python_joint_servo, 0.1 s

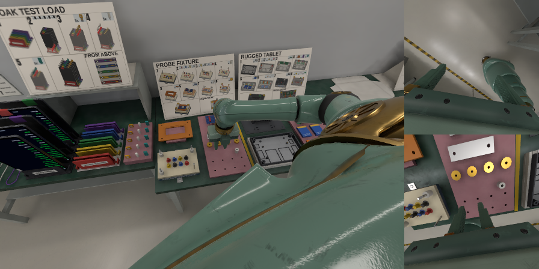R joints 23 62 -49 113 83 -93 99, 339 -333 101, 1 1 -100, -48 -88 -1, 28. L joints -1 103 -19 116 113 -74 44, 322 471 254, 0 0 -100, 0 -100 0, 110. Torso joints 427. Base. Head -38 53. Camera 97 -45 680, 47 -37 -80, -62 -79 0
right.servo_j([0.406, 1.082, -0.850, 1.968, 1.446, -1.627, 1.732])
right.gripper.move(0.028)
left.servo_j([-0.026, 1.805, -0.331, 2.024, 1.970, -1.290, 0.775])
left.gripper.move(0.110)
torso.move(0.427)
base.move(0.000, 0.000, 0.000)
head.move(-0.664, 0.933)

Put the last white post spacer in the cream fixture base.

right.servo_j([0.318, 1.225, -0.808, 1.950, 1.457, -1.467, 1.577])
right.gripper.move(0.031)
left.servo_j([-0.027, 1.805, -0.329, 2.024, 1.969, -1.291, 0.776])
head.move(-0.662, 0.933)
